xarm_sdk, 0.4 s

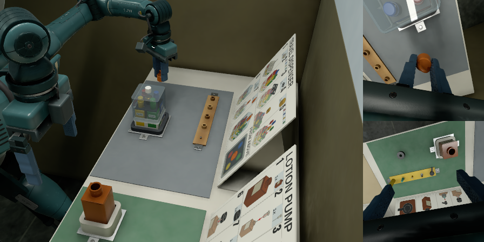R 371 -189 318, 0 0 -100, 0 100 0, 110. L 384 400 121, 1 1 -100, -81 58 0, 24. Base. Camera 681 -582 743, -18 76 -62, 97 23 1
right.set_servo_cartesian([371.2, -188.7, 317.8, 180.0, 0.0, -180.0])
right.set_gripper_position(850)
left.set_servo_cartesian([383.7, 399.7, 121.4, -180.0, 0.5, -125.4])
left.set_gripper_position(185)
base.move(0.0, 0.0, 0.0)

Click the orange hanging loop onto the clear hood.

right.set_servo_cartesian([371.3, -188.8, 317.8, 180.0, 0.0, -180.0])
left.set_servo_cartesian([380.7, 357.4, 155.3, -179.8, 0.2, -143.1])
left.set_gripper_position(106)
base.move(-0.2, 0.2, 0.0)
